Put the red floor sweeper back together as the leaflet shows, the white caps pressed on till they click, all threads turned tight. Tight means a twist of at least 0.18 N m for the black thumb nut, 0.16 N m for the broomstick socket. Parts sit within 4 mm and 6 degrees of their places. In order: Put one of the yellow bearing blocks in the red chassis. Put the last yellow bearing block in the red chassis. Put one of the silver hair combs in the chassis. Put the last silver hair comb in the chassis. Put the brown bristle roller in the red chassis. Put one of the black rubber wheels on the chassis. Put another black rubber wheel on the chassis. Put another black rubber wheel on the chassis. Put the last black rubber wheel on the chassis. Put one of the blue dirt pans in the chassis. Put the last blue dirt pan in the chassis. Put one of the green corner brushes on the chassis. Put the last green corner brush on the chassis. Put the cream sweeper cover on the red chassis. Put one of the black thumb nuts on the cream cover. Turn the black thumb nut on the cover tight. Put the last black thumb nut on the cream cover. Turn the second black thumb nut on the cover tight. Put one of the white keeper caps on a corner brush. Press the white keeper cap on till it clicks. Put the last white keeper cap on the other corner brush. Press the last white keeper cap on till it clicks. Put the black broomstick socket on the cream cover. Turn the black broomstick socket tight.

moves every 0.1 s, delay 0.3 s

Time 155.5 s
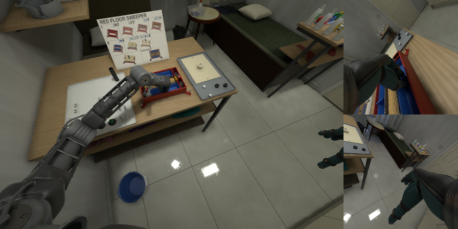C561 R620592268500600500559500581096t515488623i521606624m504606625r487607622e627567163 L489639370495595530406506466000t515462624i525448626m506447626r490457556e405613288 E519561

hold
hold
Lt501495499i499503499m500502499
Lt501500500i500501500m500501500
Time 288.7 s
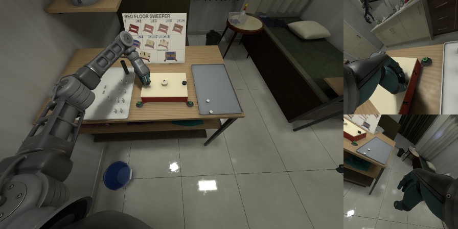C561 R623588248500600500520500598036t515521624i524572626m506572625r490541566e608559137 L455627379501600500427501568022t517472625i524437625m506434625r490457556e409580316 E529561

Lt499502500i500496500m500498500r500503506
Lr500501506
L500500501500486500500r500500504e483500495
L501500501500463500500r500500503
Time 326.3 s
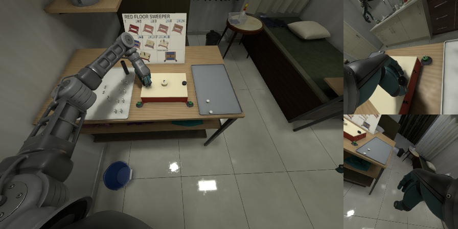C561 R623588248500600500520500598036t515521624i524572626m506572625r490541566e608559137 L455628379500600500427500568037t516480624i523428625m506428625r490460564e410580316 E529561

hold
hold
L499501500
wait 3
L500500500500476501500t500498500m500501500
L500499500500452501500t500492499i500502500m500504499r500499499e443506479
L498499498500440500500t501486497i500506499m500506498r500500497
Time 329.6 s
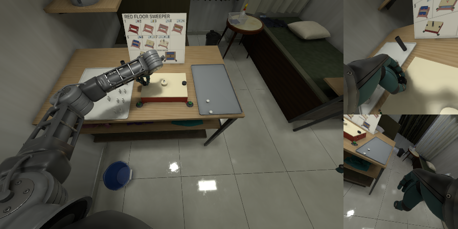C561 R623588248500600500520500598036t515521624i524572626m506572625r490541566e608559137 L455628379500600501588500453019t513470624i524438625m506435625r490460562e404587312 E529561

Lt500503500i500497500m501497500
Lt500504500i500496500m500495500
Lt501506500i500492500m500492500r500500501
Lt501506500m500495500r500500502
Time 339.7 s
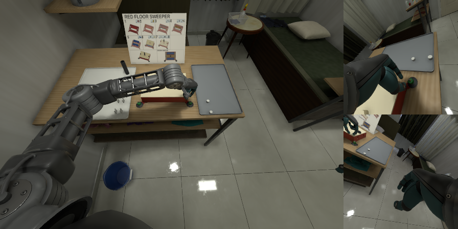C561 R623588248500600500520500598036t515521624i524572626m506572625r490541566e608559137 L529626346500600500415500447016t515475624i516432625m506457574r490460566e418588315 E529561

L547514479500527500500
L541517482500523499500e539504495
L527519488501516499500
L514518494501509499500
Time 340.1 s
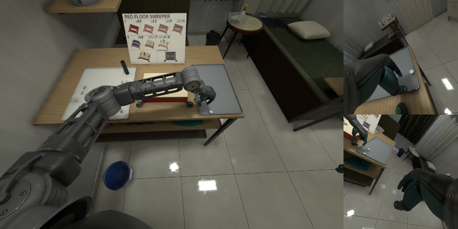C561 R623588248500600500520500598036t515521624i524572626m506572625r490541566e608559137 L547630338499600500402499480018t515476624i515430626m506457574r490460566e436591315 E529561

L504513498
L501505500
L500500500500500500500
L500500500
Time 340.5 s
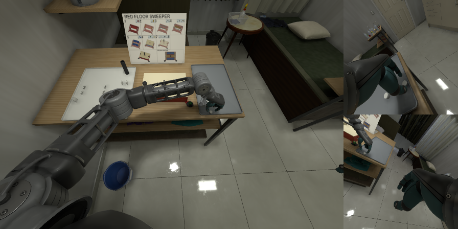C561 R623588248500600500520500598036t515521624i524572626m506572625r490541566e608559137 L555637335500600500400500496018t515476624i515430626m506457574r490460566e444593313 E529561

hold
L500503501
L499506501
L499508501
L499509501
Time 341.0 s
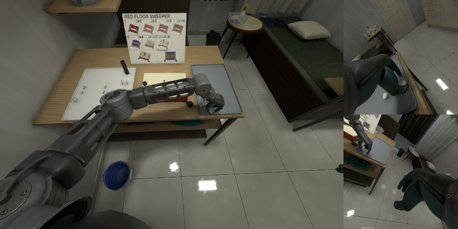C561 R623588248500600500520500598036t515521624i524572626m506572625r490541566e608559137 L555637335500600500400500496018t515476624i515430626m506457574r490460566e444593313 E529561

L500508501
L500506500
L500503500
hold
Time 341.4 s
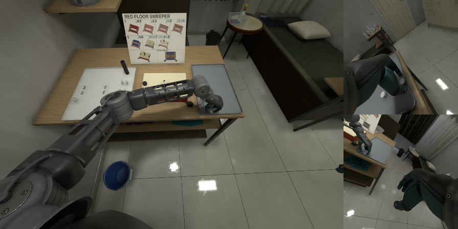C561 R623588248500600500520500598036t515521624i524572626m506572625r490541566e608559137 L555641336500600500400500496018t515476624i515430626m506457574r490460566e444595313 E529561

hold
Lt500494500i499506500
hold
Lt500494500i500506500
Lt500495500i501507500
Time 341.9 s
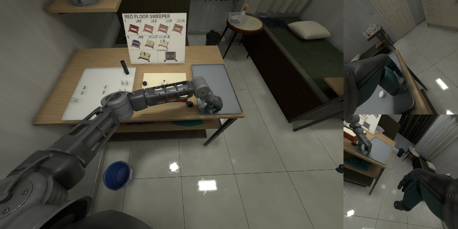C561 R623588248500600500520500598036t515521624i524572626m506572625r490541566e608559137 L555641336500600500400500496016t515475624i515431626m506457574r490460566e444595312 E529561

Lt500496500i501507500
Lt500496500i501507500
Lt501497499i501505498
Lt501491497i501509496m500500498r500500498
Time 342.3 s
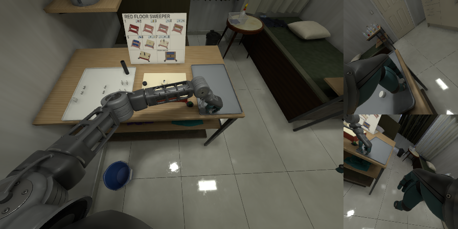C561 R623588248500600500520500598036t515521624i524572626m506572625r490541566e608559137 L555641336500600500400500496006t515469625i515439626m506457574r490460566e444595312 E529561

Lt501485495i502513494m500500497r500500497
Li502513495m500500497r500500497
Lt501490497i501509497m500500497r500500497
Lt501494499i501505499m500500497r500500497
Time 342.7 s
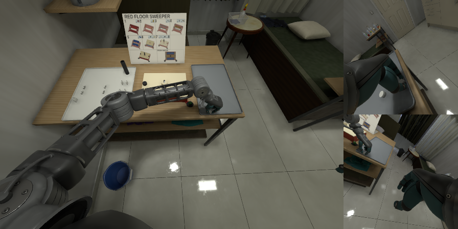C561 R623588248500600500520500598036t515521624i524572626m506572625r490541566e608559137 L555641336500600500400500496004t515468624i516441625m506456573r490460564e444595312 E529561

Lm500500497r500500497
Lm500500497r500499497
Lt501494498m500500497
L500495500
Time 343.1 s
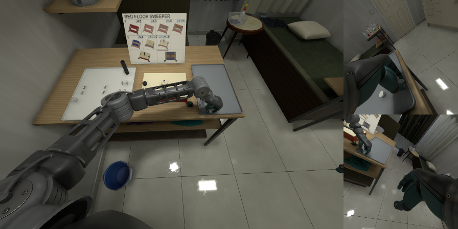C561 R623588248500600500520500598036t515521624i524572626m506572625r490541566e608559137 L555641336500600500400500496005t515468624i516440626m506456569r490459560e444595312 E529561

L500488500
L496480503
L487476507
L475476513
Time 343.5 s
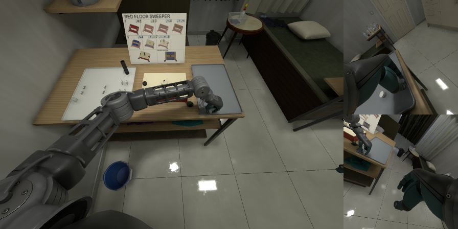C561 R623588248500600500520500598036t515521624i524572626m506572625r490541566e608559137 L555639336500600500400500496005t515468624i516440626m506456566r490459559e444594313 E529561

L464481520
L459486523e466492505
L457491523e466493504
L461496521
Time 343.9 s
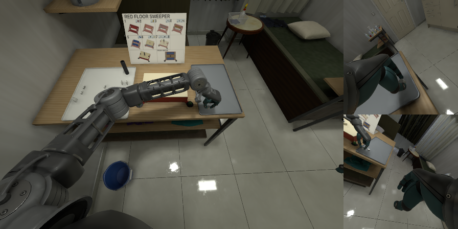C561 R623588248500600500520500598036t515521624i524572626m506572625r490541566e608559137 L546630340500600500400500496005t515468624i516440626m506456566r490459559e436591315 E529561

L466503519
L476508513
L487513507
L495512502
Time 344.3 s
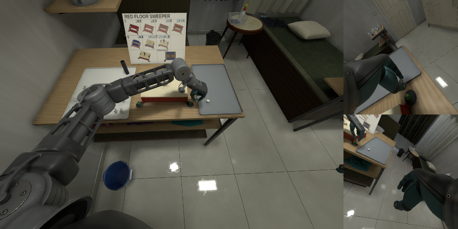C561 R623588248500600500520500598036t515521624i524572626m506572625r490541566e608559137 L530628349501600500400501496005t515468624i516440626m506456566r490459559e423589316 E529561

hold
hold
hold
hold
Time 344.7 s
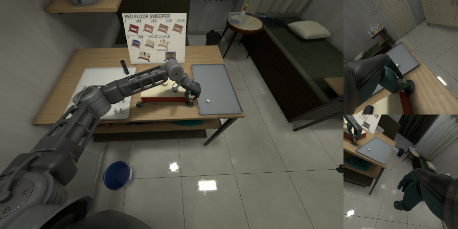C561 R623588248500600500520500598036t515521624i524572626m506572625r490541566e608559137 L526632351500600500400500496005t515468624i516440626m506456566r490459559e420591315 E529561

L501502499
L502503499
L501503499
L500503499
L500504500
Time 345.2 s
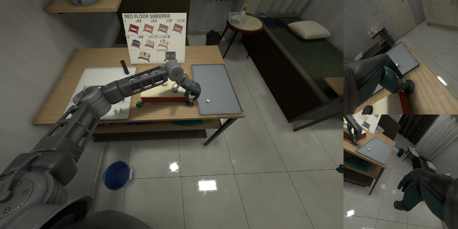C561 R623588248500600500520500598036t515521624i524572626m506572625r490541566e608559137 L526633351500600500400500496005t515468624i516440626m506456566r490459559e421591315 E529561

L500504500
L500504500t502494499m500499499r500499499
L500504500
L500503500
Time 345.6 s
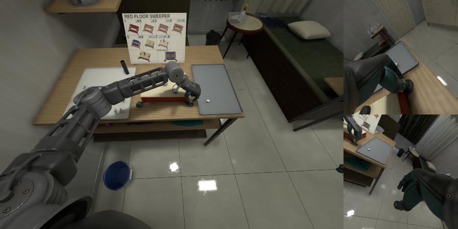C561 R623588248500600500520500598036t515521624i524572626m506572625r490541566e608559137 L526634351500600500400500496005t515468624i516440626m506456566r490459559e421592315 E529561

hold
hold
Lt500495499i500504499
Lt500498500i500501500
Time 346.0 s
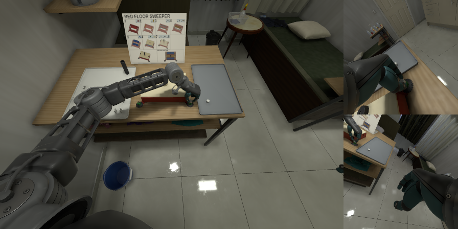C561 R623588248500600500520500598036t515521624i524572626m506572625r490541566e608559137 L526635351500600500400500496005t516468624i516440626m506455566r490458558e421592314 E529561

Lt500501500i500499500
Lt500503500i500497500
Lt500505500i500496500
hold
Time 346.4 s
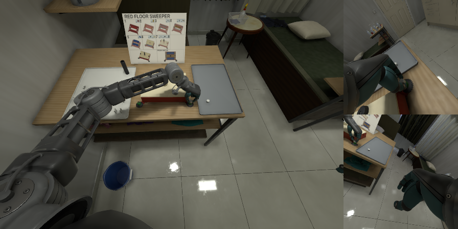C561 R623588248500600500520500598036t515521624i524572626m506572625r490541566e608559137 L526635351500600500400500496007t516469625i516439626m507455566r490458558e421592314 E529561

Lt500501500i500497500m500501503r500501503
Lm500501505r500501505
Lt499499500i499499500m500499504r500502506
Lm500499503r500501505
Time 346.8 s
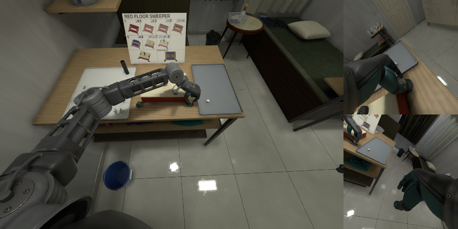C561 R623588248500600500520500598036t515521624i524572626m506572625r490541566e608559137 L526635351500600500400500496013t516473625i516435626m507456566r490458558e421592314 E529561

Lm500500502
L499498501m500500502
L499496502m500500502r500500501
L499494502
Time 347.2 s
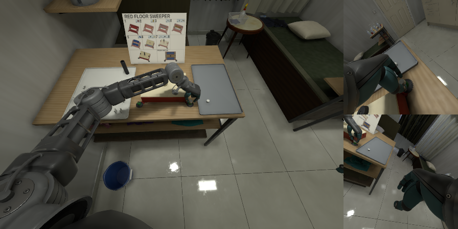C561 R623588248500600500520500598036t515521624i524572626m506572625r490541566e608559137 L526635351500600500400500496012t515472625i515434626m507456571r490460565e421592314 E529561

L499494501
L500494500m500501501
L500495500
Lm500501501
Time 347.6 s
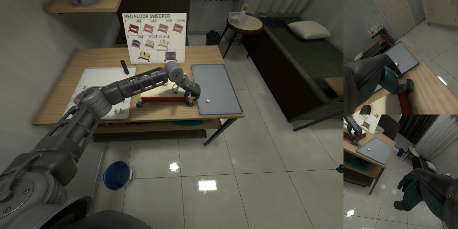C561 R623588248500600500520500598036t515521624i524572626m506572625r490541566e608559137 L526633351500600500400500496012t515472625i515434626m507456573r490460566e420591315 E529561

hold
Lt500494500i501507500
hold
Lt500494500i501508500
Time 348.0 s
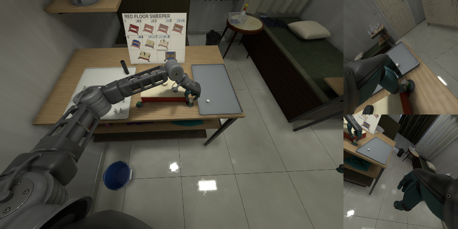C561 R623588248500600500520500598036t515521624i524572626m506572625r490541566e608559137 L526632351500600500400500496011t515472625i515434626m507457574r490460566e421591315 E529561

Lt500494500i501508500
Lt500495500i501507500
Lt500494500i501506499
Lt500494500i500504499
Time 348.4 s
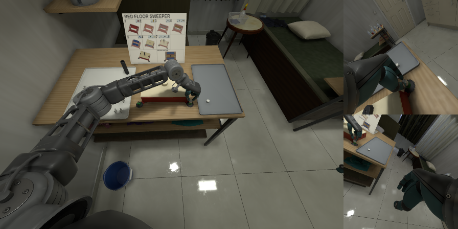C561 R623588248500600500520500598036t515521624i524572626m506572625r490541566e608559137 L526632351500600500400500496000t515465625i516443627m507457574r490460566e421591315 E529561

L500502500t500497499i500504499
L500504500t500493497i501508497m500500499r500500499
L500506500t500495498i501506498m500500497r500500497
L500506500
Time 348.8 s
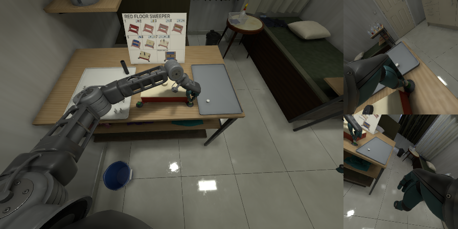C561 R623588248500600500520500598036t515521624i524572626m506572625r490541566e608559137 L526632351500600500400500496000t515460625i516448626m507457574r490460566e420591315 E529561

L499508499500500501500m500500497r500500497
L499510499t501491497i501508497m500500497r500499497
L498512499t501487496i502512496m500500497r500500497
L498514499m500500497r500500497
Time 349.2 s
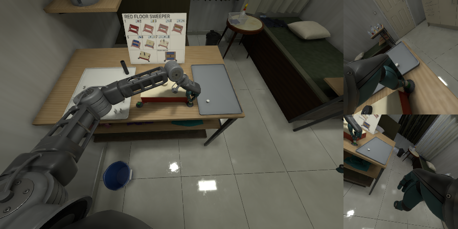C561 R623588248500600500520500598036t515521624i524572626m506572625r490541566e608559137 L526633351501600500400501496000t515461625i517450625m507457571r490460563e421592314 E529561

Lm500500497r500499497
L500500499500500500500m500500497r500499497
L498500499500500501500t501490497i501507498r500499498
L499501499m500499499
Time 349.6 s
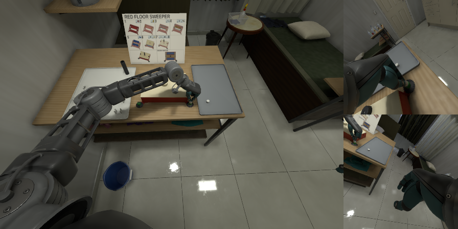C561 R623588248500600500520500598036t515521624i524572626m506572625r490541566e608559137 L527633351501600500400501496000t515461625i517451625m507457567r490459559e421592314 E529561

Lt501493498i501505498r500500501
Lt501496499i500501500m500500503r500501503
Lt501497499i500499500m500501506r500501505
Lm500501506r500501506
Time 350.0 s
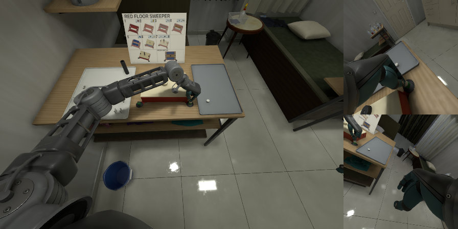C561 R623588248500600500520500598036t515521624i524572626m506572625r490541566e608559137 L526633351500600500400500496000t514461625i517451625m507456565r490458557e421592315 E529561

L498500500t501493498i501504499
L497498500t501494499i501503499
Lt501497499i500499500m500500501
Lt500505500i498491501m500500502r500500501
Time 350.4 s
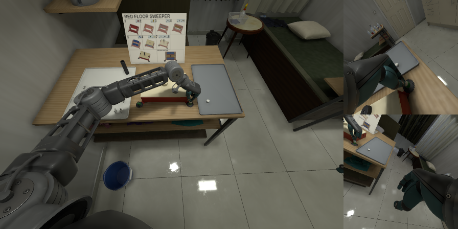C561 R623588248500600500520500598036t515521624i524572626m506572625r490541566e608559137 L526633351500600500400500496000t515461625i517450625m507457571r490459564e421592314 E529561

Lt500511499i497484501m499500503r500500502
Lt500511499i498484500
Li499489499
Li500495499
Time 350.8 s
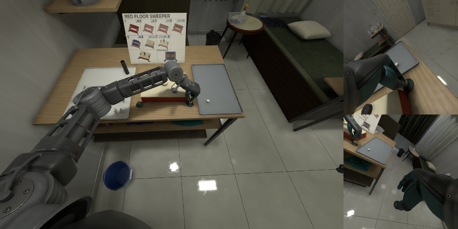C561 R623588248500600500520500598036t515521624i524572626m506572625r490541566e608559137 L526633351500600500400500496004t515467624i515441627m506457574r490460566e420592314 E529561

hold
hold
L500503500
L500507500
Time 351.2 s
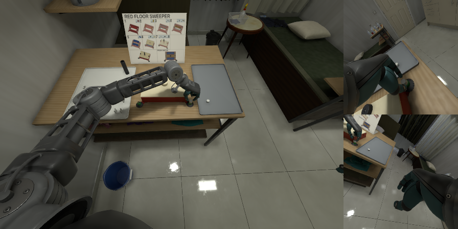C561 R623588248500600500520500598036t515521624i524572626m506572625r490541566e608559137 L526633351500600500400500496013t515473624i515434625m506457575r490459566e420592314 E529561

L500509500
L500508499
L500505500
L500503500
hold
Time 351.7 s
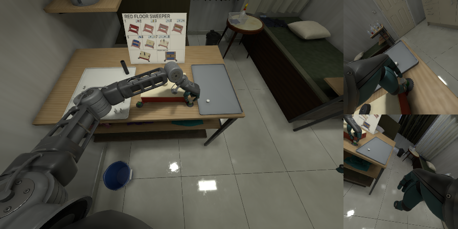C561 R623588248500600500520500598036t515521624i524572626m506572625r490541566e608559137 L526635351500600500400500496013t515473624i515434625m506457575r490459566e420593314 E529561

Lt500497500i499503500
Lt500496500i500504500
Li500505500
Lt500497501i500501500
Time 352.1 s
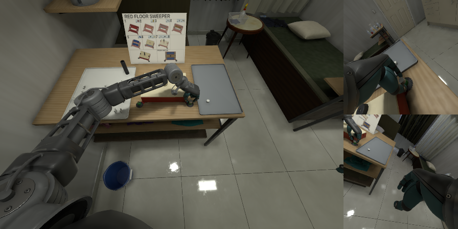C561 R623588248500600500520500598036t515521624i524572626m506572625r490541566e608559137 L526636351500600500400500496013t515473624i515434625m506457575r490459566e420593314 E529561

Lt500497501
Lt500496500
Lt500494500
Lt500496500
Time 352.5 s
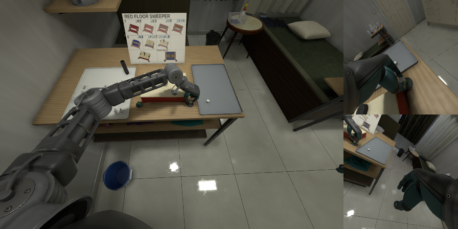C561 R623588248500600500520500598036t515521624i524572626m506572625r490541566e608559137 L526636351500600500400500496007t515469625i515436626m506457575r490459566e420593314 E529561

Lt501496499i501506499m500500499
Lt501492497i502510497m500500497r500500497
Lt501489496i502513496
L500499500m500500497r500500497
L500498500t501490497i501510498m500500497r500500497
L500497500t500494498i500506498m500500497
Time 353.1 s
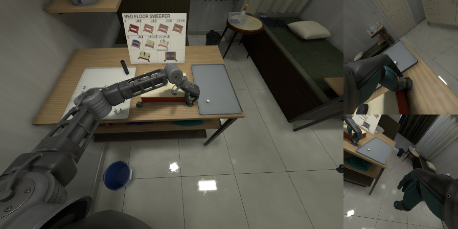C561 R623588248500600500520500598036t515521624i524572626m506572625r490541566e608559137 L526636351500600500400500496003t515465625i516438625m506457572r490459563e420593314 E529561

L500497500t500495499i500506499m500500497r500500497
Lt500494498m500500497r500499498
Lt501493498i501508498r500499498
L500498501t501491497i501509497m500499498r500499498
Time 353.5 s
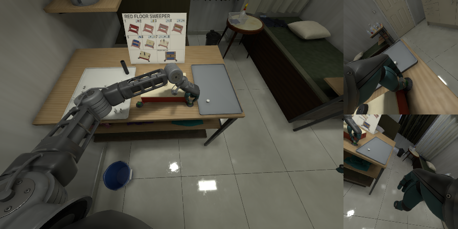C561 R623588248500600500520500598036t515521624i524572626m506572625r490541566e608559137 L526636351500600500400500496004t515466625i515437626m506457569r490459561e420593314 E529561

Lt501490497i501510497m500499497r500499498
Lt501491497i501509497m500500498
Lt500497499i500504499m500501500r500500501
Lt500501500i500499500m500500502
Lt500503500i500497500m500500502
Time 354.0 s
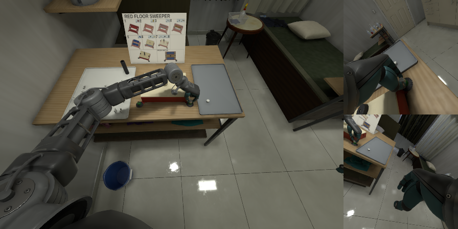C562 R623588248500600500520500598036t515521624i524572626m506572625r490541566e608559137 L526636351500600500400500496004t515465624i515437626m506456565r490458557e420593314 E529561

Lt500505500i500495500
L500500500500500501500t500508500i500495500m500500502r500501503
Lt500506500i500498500m500499503r500501505
Lt500503500m500499504r500501505
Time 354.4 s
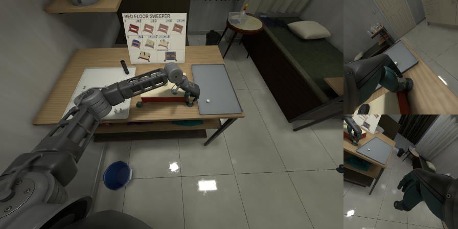C561 R623588248500600500520500598036t515521624i524572626m506572625r490541566e608559137 L526635351500600500400500496010t515470625i515433626m506456567r490458559e420593314 E529561

Lt500503500i500499500r500501504
L500492500m500500502
L501481500500499500500m500500502
L512472502500494500500m500500502r500500501
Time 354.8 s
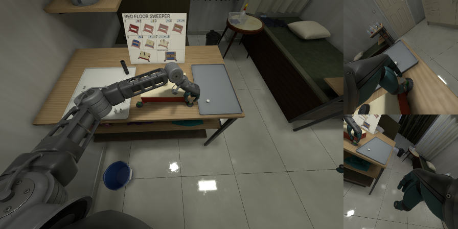C561 R623588248500600500520500598036t515521624i524572626m506572625r490541566e608559137 L526635351499600500400499496017t515475625i515431626m506455571r490460565e421593314 E529561

L525472504500486500500
L540486505500479500500m500500501
L549503506500474500500m500501501
L549517506500475500500e544499497
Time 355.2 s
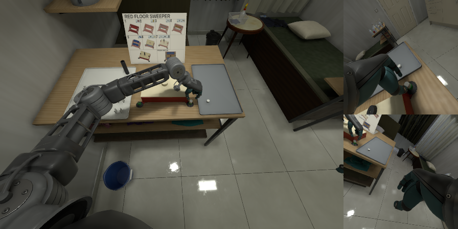C561 R623588248500600500520500598036t515521624i524572626m506572625r490541566e608559137 L532625352499600500401499483019t515476625i515430626m506456573r490460566e425589316 E529561

L543522505500477499500m500501501
L529523505501484499500m500500501
L516522502501491500500
L505516501501496500500
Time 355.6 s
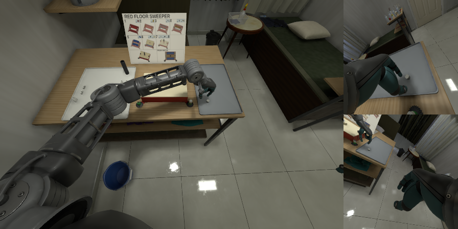C561 R623588248500600500520500598036t515521624i524572626m506572625r490541566e608558137 L551631355500600499413499451018t515476625i515430626m506457574r490460566e442588315 E529561

hold
L500501501
hold
hold
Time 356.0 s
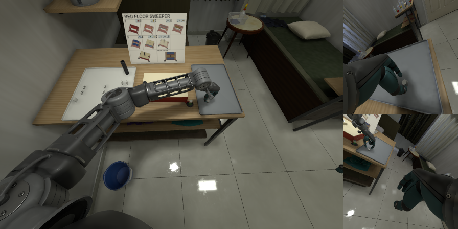C561 R623588248500600500520500598036t515521624i524572626m506572625r490541566e608559137 L553636355500600500416500446018t515476625i515430626m506456574r490460566e446591313 E529561

L500503500
L501506501
L501510502
L501511501
L501511500
